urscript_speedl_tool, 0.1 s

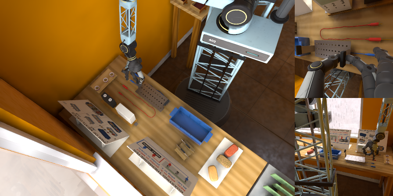R -150 1402 733, 14 90 -41, -69 39 62, 9, tips 0 -18 176, 30 95 176, 0 14 177, -30 96 176. Base. Camera 1526, -6 92 39, 100 6 0

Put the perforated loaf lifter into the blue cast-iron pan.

speedl(in_tool([0.082, -0.170, -0.109, 0.10, -0.01, 0.03]), a=5)
rq_move(255)
set_thumb([0.000, 0.000, 0.000])
set_index([0.000, 0.000, 0.000])
set_middle([0.000, 0.000, 0.000])
set_ring([0.000, 0.000, 0.000])
set_base([0.000, 0.000, 0.00])
